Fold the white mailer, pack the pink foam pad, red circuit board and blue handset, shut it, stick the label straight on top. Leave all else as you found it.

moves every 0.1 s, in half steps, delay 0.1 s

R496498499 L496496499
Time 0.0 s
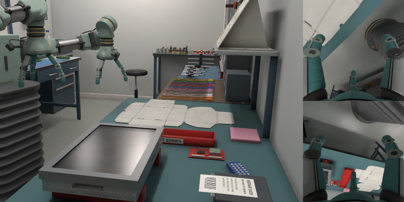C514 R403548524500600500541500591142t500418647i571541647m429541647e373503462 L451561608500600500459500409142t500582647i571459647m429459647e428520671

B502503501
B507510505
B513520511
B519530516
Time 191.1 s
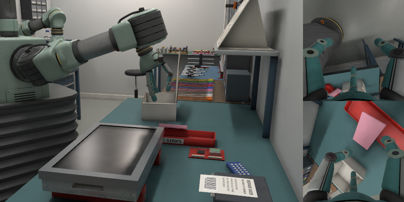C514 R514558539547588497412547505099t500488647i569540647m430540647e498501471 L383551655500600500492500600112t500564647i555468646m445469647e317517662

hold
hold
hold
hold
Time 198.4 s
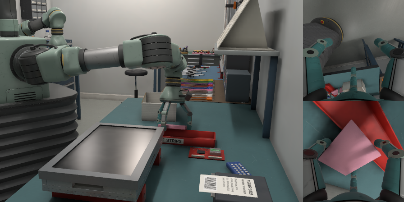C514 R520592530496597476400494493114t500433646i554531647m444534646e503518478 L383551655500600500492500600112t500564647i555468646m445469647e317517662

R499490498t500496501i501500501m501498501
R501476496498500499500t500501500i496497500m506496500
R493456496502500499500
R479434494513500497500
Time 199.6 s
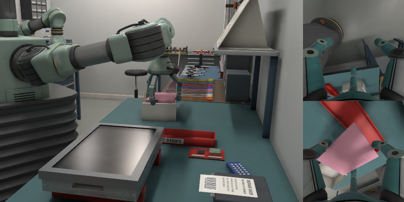C514 R510564529500600500400500493108t500433646i550529646m447531646e497510460 L383551655500600500492500600112t500564647i555468646m445469647e317517662

hold
hold
hold
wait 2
R469496543
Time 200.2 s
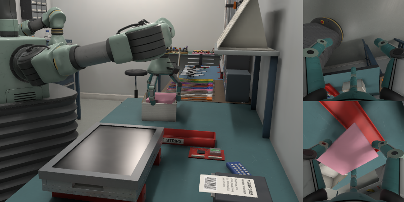C514 R510564529500600500400500493107t500434646i550529647m448531646e497510460 L383551655500600500492500600112t500564647i555468646m445469647e317517662

R444496590500498500500e522480585
R448500627500494500500
R478502639500494500500
R505506640
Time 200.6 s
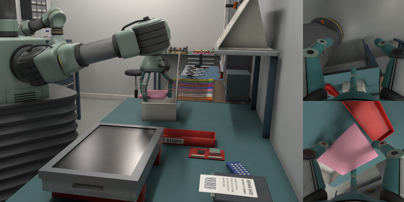C514 R502564546500600499400500491107t500434646i550529647m448531646e500507473 L383551655500600500492500600112t500564647i555468646m445469647e317517662

R520506638502496501500
R524502637502494501500
R526500638502494499500
R524510637502496499500
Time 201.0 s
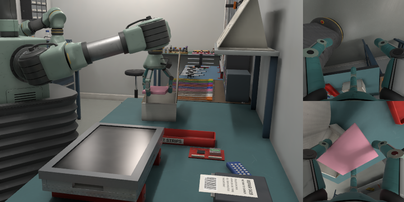C514 R505565574499600499401499488106t500434646i550529647m448530646e501506500 L383551655500600500492500600112t500564647i555468646m445469647e317517662

R523530625502496499500
R516568575
R509602519
R506614485
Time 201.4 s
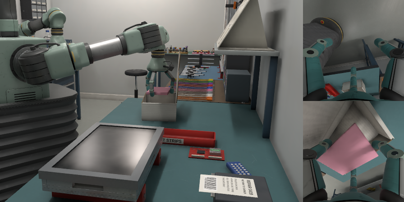C514 R508571594500600500401499486106t500434646i550529647m448530646e497510524 L383551655500600500492500600112t500564647i555468646m445469647e317517662

R502604484
R500576492
R496550499
R498522499m503499501
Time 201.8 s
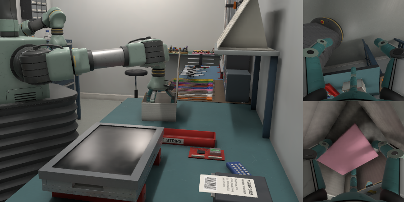C514 R509593592500600500401500486106t500434646i550529647m448530646e499523523 L383551655500600500492500600112t500564647i555468646m445469647e317517662

hold
Rm503499500
R501498496500500500500t500503501i497498500m504497500
hold
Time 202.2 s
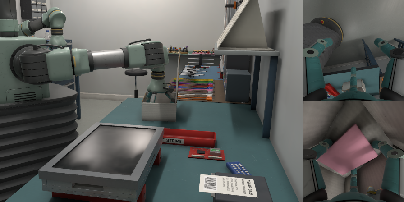C514 R509595593500600500401500486105t500435646i550529647m449530647e500525523 L383551655500600500492500600112t500564647i555468646m445469647e317517662

Rt500503500
Rt500502500i499499500m502498500
Rt500500499i500501500m501500500
Rt500498500i501501500m499501500
Rt500497500i503502500m497502500
Rt500496500i504502500m496502500
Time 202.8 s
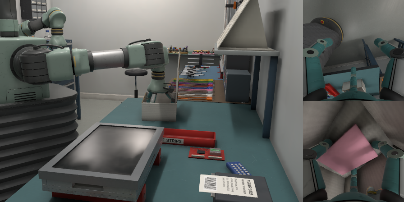C514 R509595593500600500401500486105t500434646i550529647m450531647e500525523 L383551655500600500492500600112t500564647i555468646m445469647e317517662

Rt500495500i508505500m493504500
Rt500492500i511506500m490505500
Rt500496500
Rm495502500
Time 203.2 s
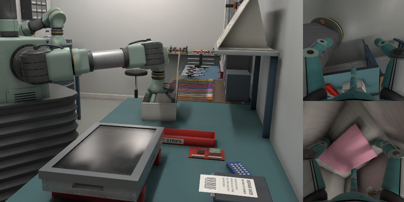C514 R509595593500600500401500486121t500428646i558534647m442535647e500525523 L383551655500600500492500600112t500564647i555468646m445469647e317517662

hold
hold
hold
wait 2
R499462496t500508501i495497500m505497500
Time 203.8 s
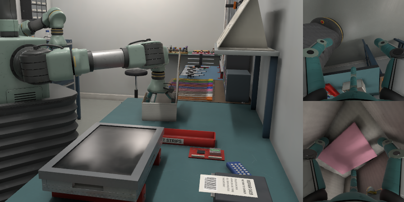C514 R509595593500600500401500486129t500427646i562536647m437537647e500525523 L383551655500600500492500600112t500564647i555468646m445469647e317517662

R499420498t500514500i490494500m509494500
R502376507t500512500i490494500m509494500
R500360508i490494500m509494500
R491370473500502500500t500503500i490494500m510494500
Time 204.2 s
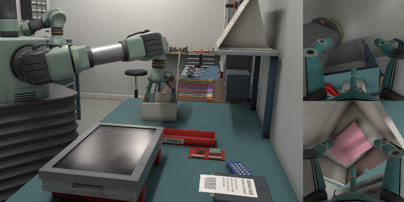C514 R509579594500600500401500486106t500439647i553531647m446531647e499517523 L383551655500600500492500600112t500564647i555468646m445469647e317517662

R482400422500506500500t500504500i490494500m510495500
R474450377500508500500t500506500i490494500m510495500
R469488357500510500500t500508500i490494500m510494500
R466508354499510502500t500509500i490494500m510494500
